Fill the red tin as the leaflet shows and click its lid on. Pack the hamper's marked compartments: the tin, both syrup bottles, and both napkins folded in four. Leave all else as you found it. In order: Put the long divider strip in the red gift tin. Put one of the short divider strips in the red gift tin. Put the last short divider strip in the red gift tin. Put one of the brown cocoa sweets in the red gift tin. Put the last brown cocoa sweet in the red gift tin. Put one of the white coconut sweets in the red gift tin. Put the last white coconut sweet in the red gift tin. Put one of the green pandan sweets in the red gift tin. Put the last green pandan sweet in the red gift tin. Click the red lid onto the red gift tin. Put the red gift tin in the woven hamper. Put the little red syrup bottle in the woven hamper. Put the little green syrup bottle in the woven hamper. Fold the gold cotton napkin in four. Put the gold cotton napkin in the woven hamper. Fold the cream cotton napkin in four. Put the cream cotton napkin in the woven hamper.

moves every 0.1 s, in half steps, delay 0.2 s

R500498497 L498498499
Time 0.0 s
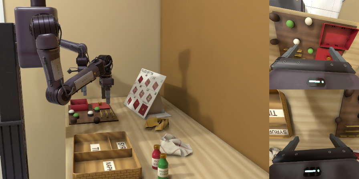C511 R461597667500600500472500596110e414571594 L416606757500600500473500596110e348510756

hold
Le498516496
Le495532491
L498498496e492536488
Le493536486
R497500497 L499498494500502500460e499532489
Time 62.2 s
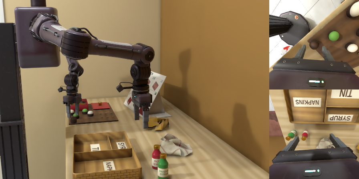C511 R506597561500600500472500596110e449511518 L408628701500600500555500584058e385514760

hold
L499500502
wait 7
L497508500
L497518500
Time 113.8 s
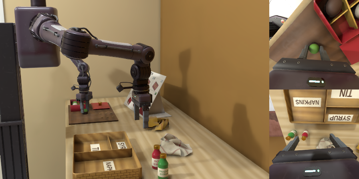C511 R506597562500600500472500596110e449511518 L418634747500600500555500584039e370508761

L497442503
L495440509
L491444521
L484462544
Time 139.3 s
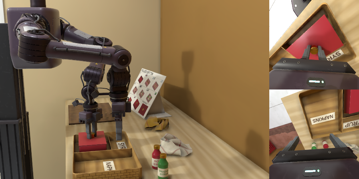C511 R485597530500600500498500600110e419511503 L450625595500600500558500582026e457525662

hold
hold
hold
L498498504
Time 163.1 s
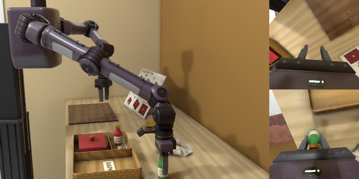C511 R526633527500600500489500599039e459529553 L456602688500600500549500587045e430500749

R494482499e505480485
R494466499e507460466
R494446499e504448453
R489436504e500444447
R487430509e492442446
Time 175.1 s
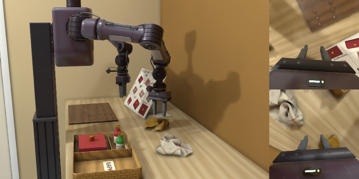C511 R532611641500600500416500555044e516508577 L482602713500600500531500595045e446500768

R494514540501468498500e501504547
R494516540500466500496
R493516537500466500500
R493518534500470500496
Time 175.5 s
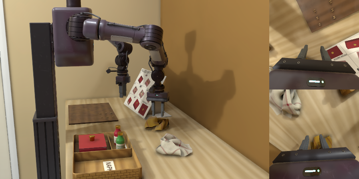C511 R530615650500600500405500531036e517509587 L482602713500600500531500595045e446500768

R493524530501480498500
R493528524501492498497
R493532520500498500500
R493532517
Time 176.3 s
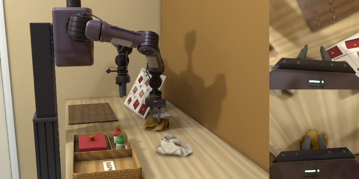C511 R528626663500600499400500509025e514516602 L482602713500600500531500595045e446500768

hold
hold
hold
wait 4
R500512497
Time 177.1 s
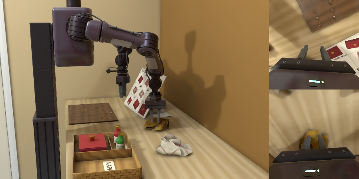C511 R528628663500600500400500509025e514517603 L482602713500600500531500595045e446500768

R500526497
R500532497
R500530497
R500528500
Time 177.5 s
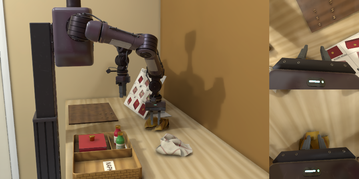C511 R528633663500600499400500509025e512520605 L482602713500600500531500595045e446500768

R498526499
R500520497
R500514497
R498510499
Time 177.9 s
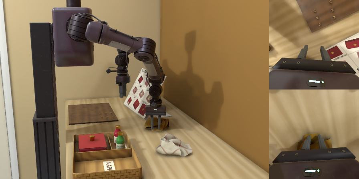C511 R529638663500600499400500509025e511524607 L482602713500600500531500595045e446500768

R500508497
R498504496
hold
R498504496
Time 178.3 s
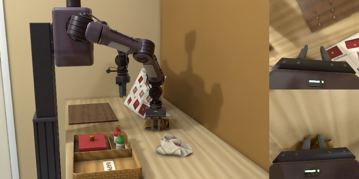C511 R529640663500600500400500509025e510525607 L482602713500600500531500595045e446500768

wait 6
R498504496500500500496
hold
hold
hold
hold
hold
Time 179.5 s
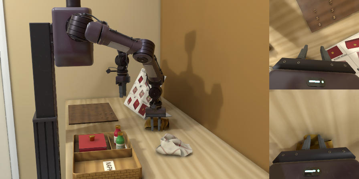C511 R529640664501600500400501509022e510525607 L482602713500600500531500595045e446500768

R495504497499500502496
hold
hold
R495504497502500501500
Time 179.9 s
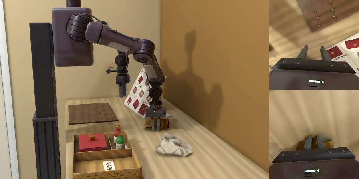C511 R529640664500600500400500509018e510525608 L482602713500600500531500595045e446500768

hold
hold
hold
hold
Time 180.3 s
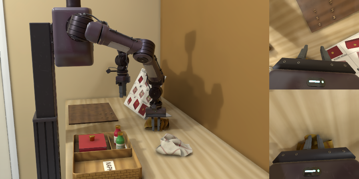C511 R529640664500600500400500509018e510525607 L482602713500600500531500595045e446500768

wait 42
R495504497499500502496
hold
hold
R495504497500500500497
hold
hold
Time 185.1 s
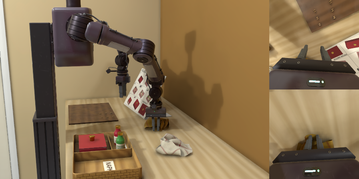C511 R529640664500600500400500509014e510525607 L482602713500600500531500595045e446500768

R495504497499500502497
hold
R495504497499500502497
hold
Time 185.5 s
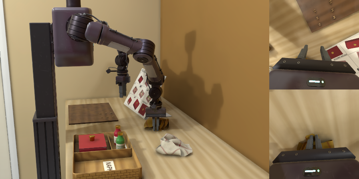C511 R529640664500600500400500509007e510525607 L482602713500600500531500595045e446500768

hold
hold
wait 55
R495500494e500496503
R495494494e503492502
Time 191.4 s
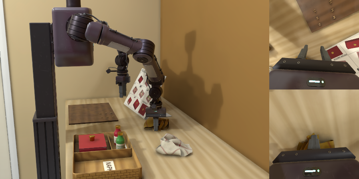C511 R529640664500600500400500509000e510525608 L482602713500600500531500595045e446500768

R498488496
R498480499
R497478498
R498478496
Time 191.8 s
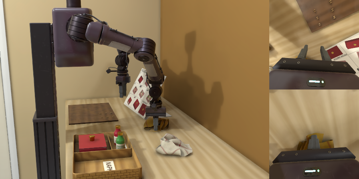C511 R528638663500600499400500509000e511523607 L483602713500600500531500595045e446501768

R500482497
R500488497
hold
hold
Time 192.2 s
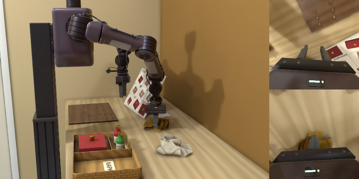C511 R529634663500600499400500509000e512521606 L482602713500600500531500595045e446501768

R498498499
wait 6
R496498495503502500540
R495500494503502500540
R496500495500504500540
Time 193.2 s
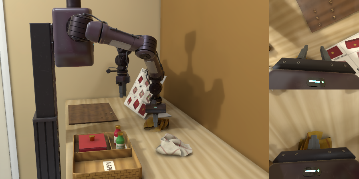C511 R528634663500600500400500510000e512520605 L482602713500600500531500595045e446501768

R495500497500504500540
R493500495500504500540
R495500494500504500533
R495500494500504500500
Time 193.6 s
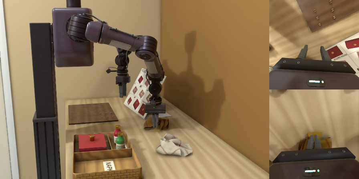C511 R528634663500600500401500512011e512521604 L482602713500600500531500595045e446501768

R495500494500504500500
R495500494500504500500
R496498495500504500500
R496498495500504500500
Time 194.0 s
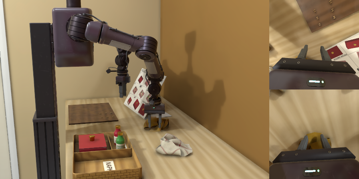C511 R527634662500600500401500515044e513521603 L482602713500600500531500595045e446501768

R495500494500504500500
hold
R495500497500502500500
R495506497
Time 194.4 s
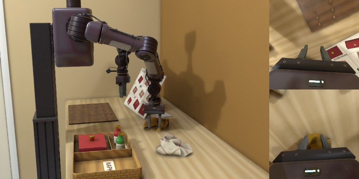C511 R526635661500600500402500518044e513521602 L482602713500600500531500595045e446501768

R497514498500502500500
R500518497
R500516497
R497514498
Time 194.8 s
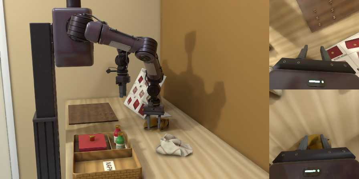C511 R526637661500600500402500520044e512523603 L482602713500600500531500595045e446501768

R500512497
R500506497
hold
hold
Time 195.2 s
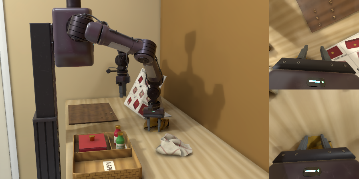C511 R526640661500600500402500520044e511525604 L482602713500600500531500595045e446501768

R501502496500500500496
R502502497
R505502496
R506502495
R505502493500500500496
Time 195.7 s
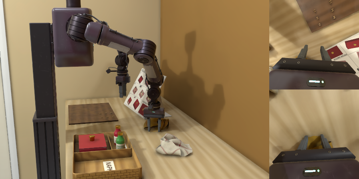C511 R527640661500600500402500520040e511525604 L482602713500600500531500595045e446501768

R505502493
R503502495500500500496
R505502496
R505502496500500500496
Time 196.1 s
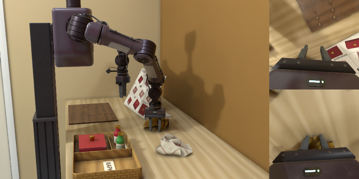C511 R528640661500600500402500520036e511525604 L482602713500600500531500595045e446501768

R505502493
R505502493500500500496
R506502495
R506502495500500500496
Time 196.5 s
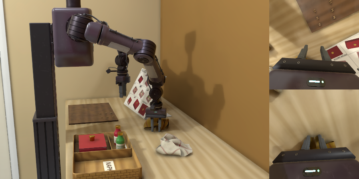C511 R529640660500600500402500520024e511525604 L482602713500600500531500595045e446501768

R503502495
R503500495500500500496
R503502495
R503502495500500500496
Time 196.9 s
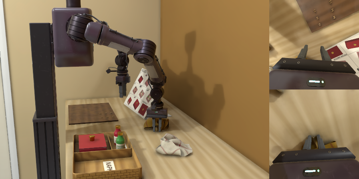C511 R530640660500600500402500519020e511525604 L482602713500600500531500595045e446501768

hold
R498502496498500499497
hold
R498502496500500500497
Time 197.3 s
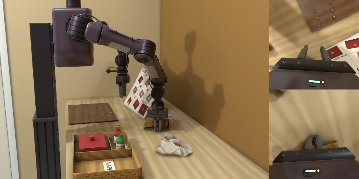C511 R531640660500600500402500519008e511525604 L482602713500600500531500595045e446501768

hold
hold
hold
R498500496500500500497
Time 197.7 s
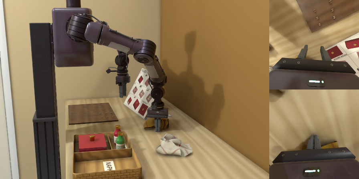C511 R531640660500600500402500519002e511525604 L482602713500600500531500595045e446501768

hold
hold
R498496496500500500505
R498492496
R498484499e503488507
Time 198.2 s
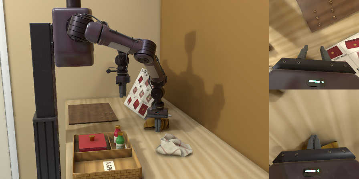C511 R531640660500600500402500520002e511525604 L482602713500600500531500595045e446501768

R498478499
R497476498
R498478496
R500474497
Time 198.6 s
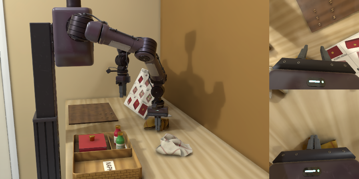C511 R531637660500600500402500519002e512522603 L483602713500600500531500595045e446500768

R498468496
R497458493
R497450493
R496448492
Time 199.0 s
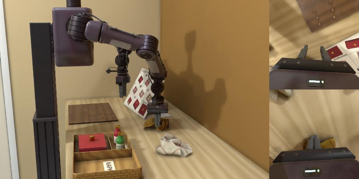C511 R531630660500600500402500520002e514518600 L482602713500600500531500595045e446500768

R496448492
R497448490e509470491
R496448492e507468490
R497448493e505472489
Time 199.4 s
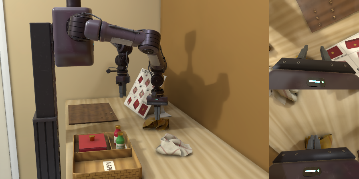C511 R531621659500600500402500520002e516513596 L482602713500600500531500595045e446500768

R497448493e505472489
R496458492
R497470493
R498482496
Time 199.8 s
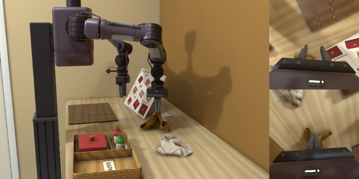C511 R530608657500600500402500519002e517505592 L482602713500600500531500595045e446501768

hold
hold
hold
hold
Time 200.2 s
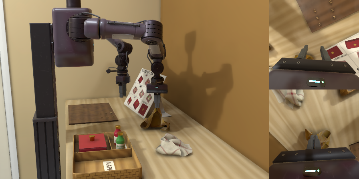C511 R530605657500600500402500520002e518504591 L482602713500600500531500595045e446501768

hold
hold
hold
hold
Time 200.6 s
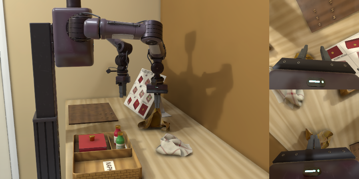C511 R530605657500600500402500520002e518504591 L482602713500600500531500595045e446501768

hold
hold
hold
hold
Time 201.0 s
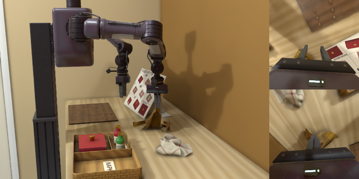C511 R530605657500600500402500520002e518504591 L482602713500600500531500595045e446501768

hold
hold
hold
hold
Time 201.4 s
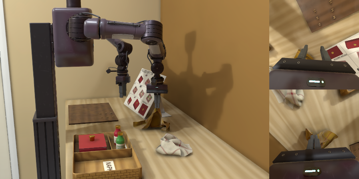C511 R530605657500600500402500520002e518504591 L482602713500600500531500595045e446501768

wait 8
L506506485500494500492
L514514466500486500500
L523524450500478500500
L530530438500472500500
